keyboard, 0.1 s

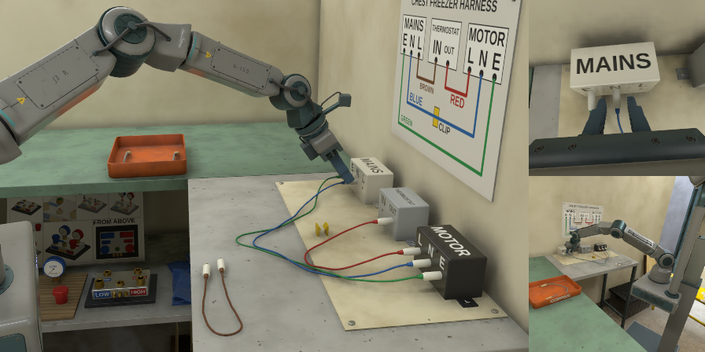R 177 392 1143, 56 82 7, 14 -1 -99, 30. Camera 444, 0 33 95, 100 0 0

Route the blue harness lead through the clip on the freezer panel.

> a5 r9 e3 j1
